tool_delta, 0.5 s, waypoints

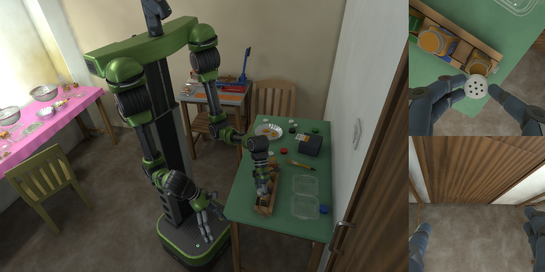R -51 850 550, 44 72 -54, -36 -41 -84, 126, tips 0 -75 146, 12 74 147, -12 74 147. L 157 957 799, -1 100 1, 12 1 -99, 30, tips 0 24 145, 12 -23 147, -12 -23 147. Base. Camera 1091, -7 61 79, 99 11 0

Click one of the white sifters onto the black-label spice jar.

R500500500i500500500m500500500 L518502514497501500497t500499500i500501500m500501499 B500500500
